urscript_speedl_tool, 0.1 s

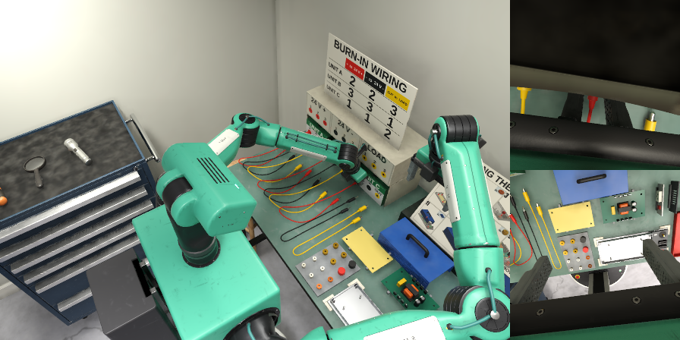R 396 789 601, 0 100 0, 50 0 -87, 110. L 325 1156 946, 34 92 20, 51 0 -86, 23. Base. Camera 2004, -5 75 66, 100 7 0

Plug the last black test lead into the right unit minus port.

speedl(in_tool([0.000, 0.000, 0.000, 0.00, 0.00, 0.00]), a=5) # right
rq_move(0) # right
speedl(in_tool([-0.019, 0.001, -0.080, 0.00, 0.00, 0.00]), a=5) # left
rq_move(202) # left
set_base([0.000, 0.000, 0.00])
